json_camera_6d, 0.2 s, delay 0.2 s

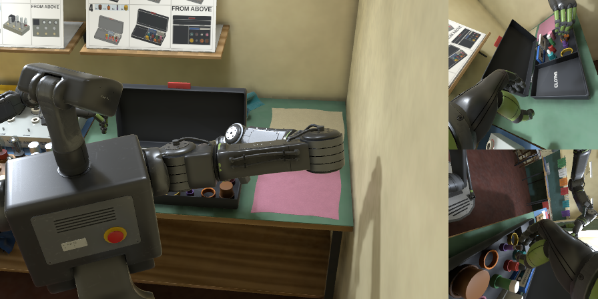R -92 82 1565, -22 38 90, -92 23 -33, 25, tips 15 27 124, 21 67 125, 4 66 125, -12 67 122, -27 69 109. L -395 -48 1620, 15 68 72, -91 38 -17, 55, tips 15 -12 124, 21 -82 125, 4 -82 126, -13 -82 122, -28 -85 109. Base. Camera 1953, -4 -77 -63
{"right": {"position": [-0.092, 0.082, 1.565], "rotation": [0.332, 0.896, -0.294, -0.916, 0.233, -0.326], "gripper": 0.025, "thumb": [0.015, 0.027, 0.124], "index": [0.021, 0.067, 0.125], "middle": [0.004, 0.066, 0.125], "ring": [-0.012, 0.067, 0.122], "little": [-0.027, 0.069, 0.109]}, "left": {"position": [-0.395, -0.048, 1.620], "rotation": [0.385, 0.630, -0.674, -0.910, 0.379, -0.166], "gripper": 0.055, "thumb": [0.015, -0.012, 0.124], "index": [0.021, -0.082, 0.125], "middle": [0.004, -0.082, 0.126], "ring": [-0.013, -0.082, 0.122], "little": [-0.028, -0.085, 0.109]}, "base": [0.000, 0.000, 0.000]}

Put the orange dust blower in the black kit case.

{"right": {"position": [-0.045, 0.052, 1.546], "rotation": [0.191, 0.899, -0.393, -0.973, 0.121, -0.195], "gripper": 0.034, "thumb": [0.015, 0.022, 0.124], "index": [0.021, 0.071, 0.125], "middle": [0.004, 0.071, 0.125], "ring": [-0.012, 0.072, 0.122], "little": [-0.027, 0.074, 0.109]}, "left": {"position": [-0.413, -0.056, 1.644], "rotation": [0.299, 0.719, -0.628, -0.949, 0.295, -0.113], "gripper": 0.055, "thumb": [0.015, -0.012, 0.124], "index": [0.021, -0.081, 0.125], "middle": [0.004, -0.081, 0.126], "ring": [-0.013, -0.082, 0.122], "little": [-0.027, -0.085, 0.109]}, "base": [0.000, 0.000, 0.000]}
